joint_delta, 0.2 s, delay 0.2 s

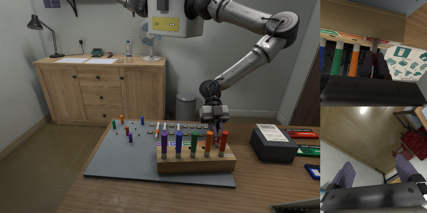R joints 119 46 -106 85 109 -97 37, 565 -312 1305, 0 0 -100, 0 100 0, 94. L joints 30 78 -76 108 3 -64 119, 400 561 889, 52 56 -64, -74 67 0, 11. Torso joints 443. Camera 911 791 1279, -62 -63 -47, -71 70 0

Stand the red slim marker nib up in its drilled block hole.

L501501501500506503496510
